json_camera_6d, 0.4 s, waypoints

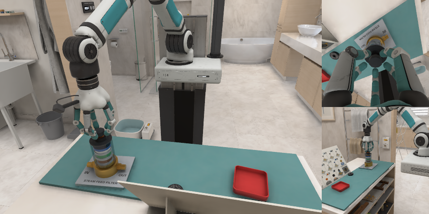R -200 72 663, 5 89 46, 10 -46 88, 45, tips 0 -31 146, 29 -9 147, 18 25 147, -18 25 147, -29 -9 147. Base. Camera 553, -4 -89 -46
{"arm": {"position": [-0.200, 0.072, 0.663], "rotation": [-0.994, -0.004, 0.111, 0.100, -0.461, 0.882], "gripper": 0.045, "thumb": [0.000, -0.031, 0.146], "index": [0.029, -0.009, 0.147], "middle": [0.018, 0.025, 0.147], "ring": [-0.018, 0.025, 0.147], "little": [-0.029, -0.009, 0.147]}, "base": [0.000, 0.000, 0.000]}

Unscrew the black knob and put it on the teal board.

{"arm": {"position": [-0.200, 0.074, 0.664], "rotation": [-0.994, -0.004, 0.111, 0.101, -0.460, 0.882], "gripper": 0.041, "thumb": [0.000, -0.028, 0.146], "index": [0.026, -0.009, 0.147], "middle": [0.016, 0.021, 0.147], "ring": [-0.016, 0.022, 0.147], "little": [-0.026, -0.008, 0.147]}, "base": [0.000, 0.000, 0.000]}
